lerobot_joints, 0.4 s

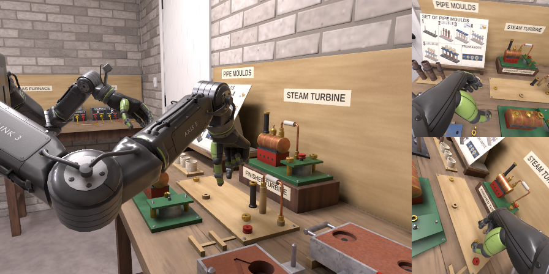R joints 53 36 -35 88 62 -79 -8, 576 -200 969, 0 0 -100, 78 63 -1, 22, tips 15 21 125, 15 73 125, 6 44 74, -10 40 66, -21 39 59. L joints 30 54 -17 134 49 -79 84, 457 189 1058, 23 -60 -77, -93 -36 0, 62, tips 15 -8 124, 21 -85 125, 4 -86 126, -13 -86 122, -28 -88 109. Torso joints 439. Camera 252 -819 1196, 40 90 -18, 91 -41 -1
{"right_j1.pos": 52.9, "right_j2.pos": 35.9, "right_j3.pos": -35.4, "right_j4.pos": 87.9, "right_j5.pos": 61.6, "right_j6.pos": -78.9, "right_j7.pos": -8.5, "right_grip.pos": 23, "right_thumb_x.pos": 14.9, "right_thumb_y.pos": 20.9, "right_thumb_z.pos": 124.5, "right_index_x.pos": 15.1, "right_index_y.pos": 72.7, "right_index_z.pos": 125.3, "right_middle_x.pos": 6.1, "right_middle_y.pos": 43.7, "right_middle_z.pos": 74.3, "right_ring_x.pos": -9.8, "right_ring_y.pos": 40.0, "right_ring_z.pos": 66.1, "right_little_x.pos": -21.1, "right_little_y.pos": 38.8, "right_little_z.pos": 59.3, "left_j1.pos": 30.3, "left_j2.pos": 53.6, "left_j3.pos": -17.3, "left_j4.pos": 134.2, "left_j5.pos": 49.4, "left_j6.pos": -78.8, "left_j7.pos": 84.3, "left_grip.pos": 65, "left_thumb_x.pos": 14.8, "left_thumb_y.pos": -8.0, "left_thumb_z.pos": 124.5, "left_index_x.pos": 21.2, "left_index_y.pos": -84.5, "left_index_z.pos": 124.9, "left_middle_x.pos": 4.4, "left_middle_y.pos": -85.6, "left_middle_z.pos": 125.7, "left_ring_x.pos": -12.6, "left_ring_y.pos": -85.6, "left_ring_z.pos": 122.0, "left_little_x.pos": -27.6, "left_little_y.pos": -87.9, "left_little_z.pos": 109.3, "t1.pos": 439.2}

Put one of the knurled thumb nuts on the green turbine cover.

{"right_j1.pos": 52.3, "right_j2.pos": 34.3, "right_j3.pos": -36.1, "right_j4.pos": 84.2, "right_j5.pos": 51.2, "right_j6.pos": -75.7, "right_j7.pos": 3.4, "right_grip.pos": 18, "right_thumb_x.pos": 14.9, "right_thumb_y.pos": 20.7, "right_thumb_z.pos": 124.3, "right_index_x.pos": 15.2, "right_index_y.pos": 73.1, "right_index_z.pos": 125.1, "right_middle_x.pos": 6.1, "right_middle_y.pos": 42.7, "right_middle_z.pos": 74.3, "right_ring_x.pos": -9.8, "right_ring_y.pos": 41.0, "right_ring_z.pos": 66.1, "right_little_x.pos": -21.1, "right_little_y.pos": 38.8, "right_little_z.pos": 60.3, "left_j1.pos": 30.3, "left_j2.pos": 53.6, "left_j3.pos": -17.3, "left_j4.pos": 134.2, "left_j5.pos": 49.5, "left_j6.pos": -78.8, "left_j7.pos": 84.3, "left_grip.pos": 65, "left_thumb_x.pos": 14.9, "left_thumb_y.pos": -7.7, "left_thumb_z.pos": 124.5, "left_index_x.pos": 21.2, "left_index_y.pos": -84.7, "left_index_z.pos": 124.9, "left_middle_x.pos": 4.5, "left_middle_y.pos": -86.4, "left_middle_z.pos": 125.8, "left_ring_x.pos": -12.5, "left_ring_y.pos": -86.5, "left_ring_z.pos": 121.9, "left_little_x.pos": -27.5, "left_little_y.pos": -87.3, "left_little_z.pos": 109.4, "t1.pos": 439.2}
